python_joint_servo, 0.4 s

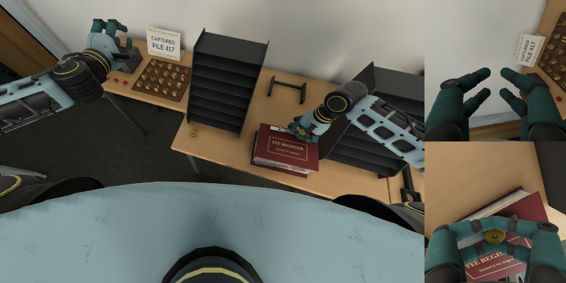R joints 25 71 -41 117 68 -85 168, 389 -323 80, 0 0 -100, -64 -77 0, 0, tips 19 -4 108, 19 3 108, -19 4 109, -19 -3 108. L joints 44 86 -55 135 -2 -48 90, 550 301 333, 98 0 -17, -17 0 -98, 13, tips 19 15 131, 19 -15 131, -19 -15 131, -19 15 131. Torso joints 699. Base. Head 4 67. Camera 112 3 615, 39 3 -92, 6 -100 0
right.servo_j([0.434, 1.244, -0.722, 2.040, 1.187, -1.475, 2.936])
right.gripper.move(0.000)
right.move_thumb(0.019, -0.004, 0.108)
right.move_index(0.019, 0.003, 0.108)
right.move_middle(-0.019, 0.004, 0.109)
right.move_ring(-0.019, -0.003, 0.108)
left.servo_j([0.762, 1.509, -0.963, 2.362, -0.041, -0.844, 1.566])
left.gripper.move(0.013)
left.move_thumb(0.019, 0.015, 0.131)
left.move_index(0.019, -0.015, 0.131)
left.move_middle(-0.019, -0.015, 0.131)
left.move_ring(-0.019, 0.015, 0.131)
torso.move(0.699)
base.move(0.000, 0.000, 0.000)
head.move(0.063, 1.166)

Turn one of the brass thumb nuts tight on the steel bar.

right.servo_j([0.430, 1.243, -0.717, 2.045, 1.180, -1.479, 2.392])
right.gripper.move(0.015)
right.move_thumb(0.019, -0.016, 0.109)
right.move_index(0.019, 0.017, 0.109)
right.move_middle(-0.019, 0.015, 0.109)
right.move_ring(-0.019, -0.015, 0.109)
left.servo_j([0.763, 1.508, -0.963, 2.361, -0.038, -0.844, 1.564])
left.move_thumb(0.019, 0.014, 0.131)
left.move_index(0.019, -0.014, 0.130)
left.move_ring(-0.019, 0.014, 0.131)
